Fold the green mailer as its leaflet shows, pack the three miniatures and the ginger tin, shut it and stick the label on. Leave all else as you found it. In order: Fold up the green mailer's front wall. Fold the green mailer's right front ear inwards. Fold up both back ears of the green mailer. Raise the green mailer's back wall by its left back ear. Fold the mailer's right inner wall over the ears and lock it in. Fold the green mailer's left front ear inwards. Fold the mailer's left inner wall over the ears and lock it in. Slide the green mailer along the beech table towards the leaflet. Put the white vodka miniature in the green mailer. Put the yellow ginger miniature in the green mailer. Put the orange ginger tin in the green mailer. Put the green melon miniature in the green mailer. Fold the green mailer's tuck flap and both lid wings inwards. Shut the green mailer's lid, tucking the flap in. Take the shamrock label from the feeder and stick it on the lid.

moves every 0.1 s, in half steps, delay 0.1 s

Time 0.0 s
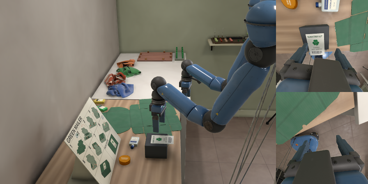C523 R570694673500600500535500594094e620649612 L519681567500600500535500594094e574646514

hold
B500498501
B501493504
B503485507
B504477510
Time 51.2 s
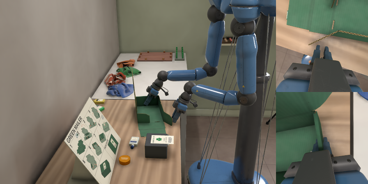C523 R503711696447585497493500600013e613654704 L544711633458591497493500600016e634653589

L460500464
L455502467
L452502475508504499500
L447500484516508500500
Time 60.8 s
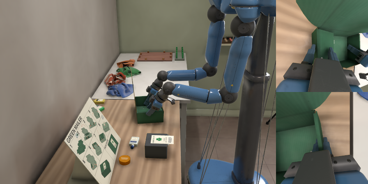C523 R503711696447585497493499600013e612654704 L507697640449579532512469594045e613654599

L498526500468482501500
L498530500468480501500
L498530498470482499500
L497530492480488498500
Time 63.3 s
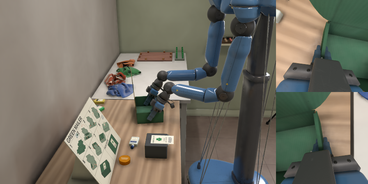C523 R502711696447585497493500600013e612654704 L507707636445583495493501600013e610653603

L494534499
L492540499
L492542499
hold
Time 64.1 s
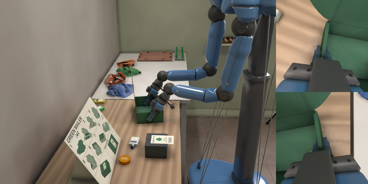C523 R502711696447585497493500600013e612654704 L507708636444583495493501600013e609653603

L492544499
L492542499
hold
hold
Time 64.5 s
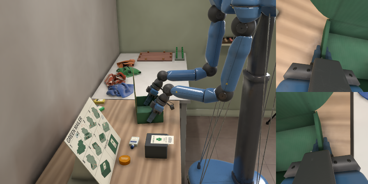C523 R503711696447585497494500600013e612654704 L507710636447584496493501600014e609653603

L490530499
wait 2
L490526499500500502516
L490522499
L490518499
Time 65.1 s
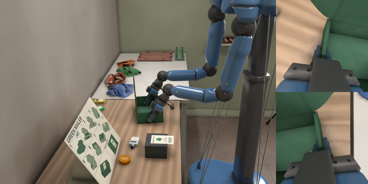C523 R503711696447585497494500600013e612654704 L507711636447585496493500600013e608653603

L490514499
L490510499
L492504499
L492492499
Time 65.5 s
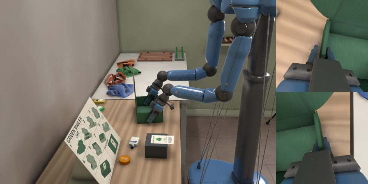C523 R503711696447585497494500600013e612654704 L506710636447585496494500600029e609653603

L494474499
L496446502
L498426500500498502500
L497420492502494500500
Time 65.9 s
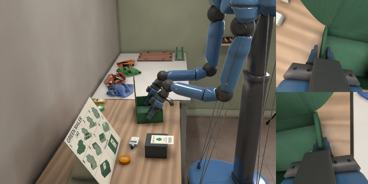C523 R503711696447585497494500600013e612654704 L506701635446584496493500600029e609653603

L496426479502488496500
L495454453505472492500
L493488431507458491500
L492508421509452489500
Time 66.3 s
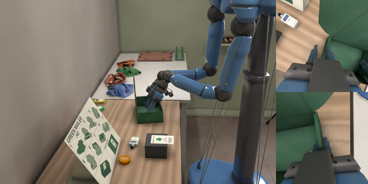C523 R503711696447585497494500600013e612654704 L506688628450586491478497597029e608653603

L490512421509450489500
L486514424509452489500
L479514427509452487500
L471512433509452489500
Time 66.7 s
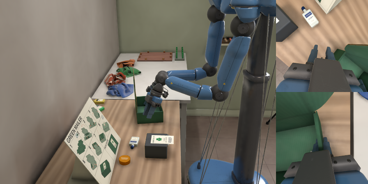C523 R503711696448585497494500600013e612654704 L503691610463591481443494582029e602652602

L467512436509452489500
L462512438509452489500
L456510437509452489500
L454510439509452489500
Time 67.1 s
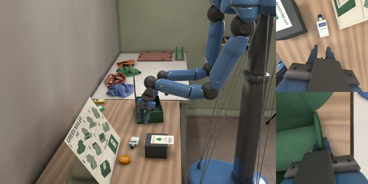C523 R502711696448585497494500600013e612654704 L496693596479595477417495555029e589648601

L456510443509454489500
L461508452507460491500
L468506462505468492500
L482504480504482496500
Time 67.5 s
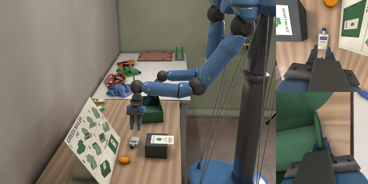C523 R502711696448585497493500600013e612654704 L487695584494598479403499525029e572640597

L493502493502494498500
hold
L498500502
hold
hold
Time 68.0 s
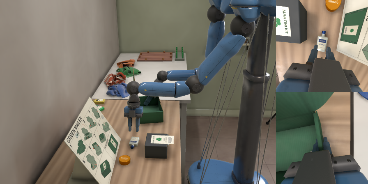C523 R502711696448585497493500600013e612654704 L486695582496598480402500519029e567636596

hold
L500502502
hold
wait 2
L498520502500500500535
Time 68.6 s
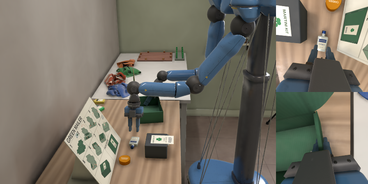C523 R502711696448585497493500600013e612654704 L486695582496598480402500520029e568637596

L498540502
L500548500
L498544500
L498540500
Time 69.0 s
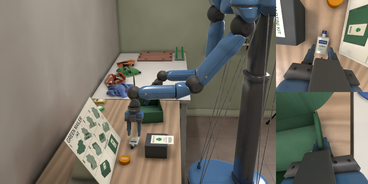C523 R502711696448585497493500600013e612654704 L486703582496598480402500520052e568636596

L498538502
L498534502
L498530502
L498518500
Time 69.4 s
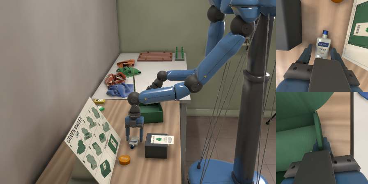C523 R502711696448585497493500600013e612654704 L486710582496598480402500520064e566635596

L498508500
hold
hold
L498500502500500500477
hold
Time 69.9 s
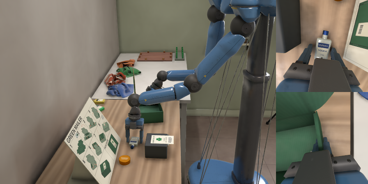C523 R502711696448585497493500600013e612654704 L486713582496598480402500520064e565635596

hold
hold
hold
hold
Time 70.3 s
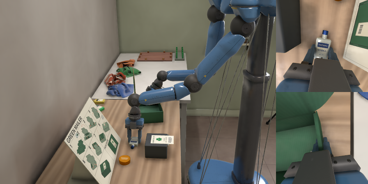C523 R502711696448585497493500600013e612654704 L486713582496598480402500520045e565635596

hold
L498500502498500500495
hold
L498502502500500500500
hold
R498514500 L500496500
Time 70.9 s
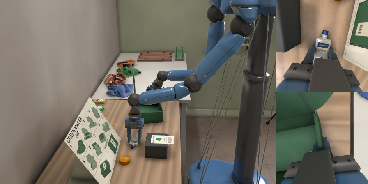C523 R502711696448585497493500600013e612654704 L486713582496598480402500520045e565635596

R498508500500500504500 L500474496
R496502500500500500500 L501448492
L501428492500506500500
L507422495500514498500
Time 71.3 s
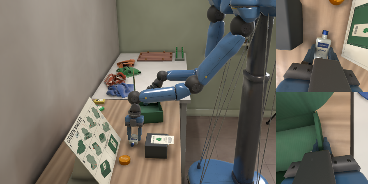C523 R502711696448585497493500600013e612654704 L486709581496598480402500520045e568637595

R496500500 L512432505500528498500
R488500497 L516450516500542500500
R477500492500498500500 L516468522498550500500
R469502485 L516478524498552500500
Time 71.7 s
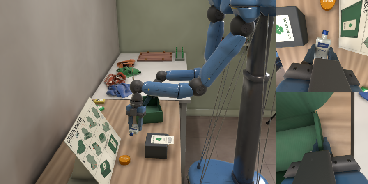C523 R501711695448585497493500600013e611654704 L489692582492598481408500540045e573640595

R464500478500498500500 L515484526500552498500
R461500470500496502500 L515486526500550498500
R460500462500496502500 L515486526500550500500
R460502456500498502500 L517486526500550500500
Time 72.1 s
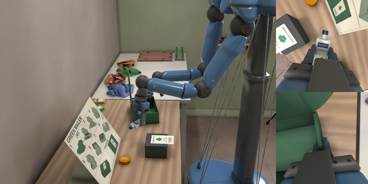C523 R493711691448585495490500600013e603653703 L492688588485598485431501572045e579644597

R465502446500496502500 L517486526500550500500
R470500441500496502500 L517486526500550500500
R475500435500496502500 L514488524500546500500
R477502431500494502500 L512490519500538498500
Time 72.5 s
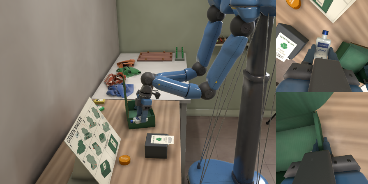C523 R485711679448585494488500599013e593651699 L496684593480598492463500593045e585647597

R483502428 L507494511500522498500
R490502427500496502500
R494502427500496502500 L500500500
R495502429500496502500
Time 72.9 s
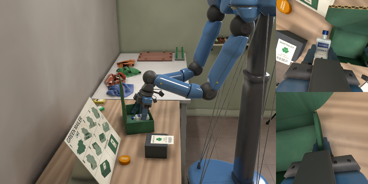C523 R481711664449585492484500599013e586648694 L498683596480598496481501598045e586647597

R497502433500496502500
R499500438500496502500
R500502446
R498502458500498502500
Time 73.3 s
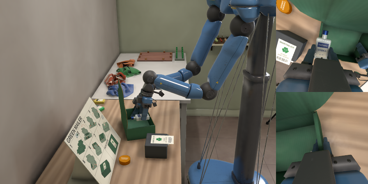C523 R481711649449585491481499598013e582646688 L498683596480598496481501598045e587647597

R499500470
R500502482
R499502492498500502500
hold
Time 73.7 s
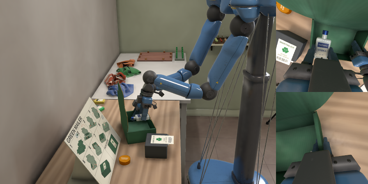C523 R481711641449585490480499598013e580644684 L498683596480598496481501598045e586647597

R500500502500500502500
hold
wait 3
L502498498
hold
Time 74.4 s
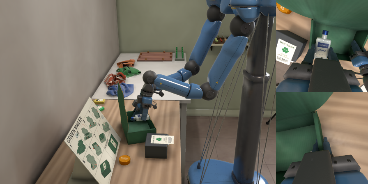C523 R481711641449585489480500598013e580644684 L498683596480598496481501598045e586647597

L502498500
hold
hold
R500502500500500502517
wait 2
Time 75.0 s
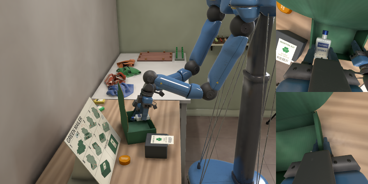C523 R481711641449585489480500598013e580644684 L498683596480598496481501598045e587647597

hold
hold
hold
R500498500 L496502500
R500474500 L482520502500498502500
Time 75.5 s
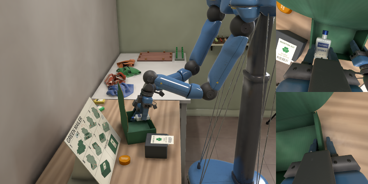C523 R481710641449585489480500598030e580644684 L498683596480598496481501598045e587647597

R498446500 L468540503500496502500
R498424500 L476558503
R499418506 L488568503
R501422532500504498500 L498572502
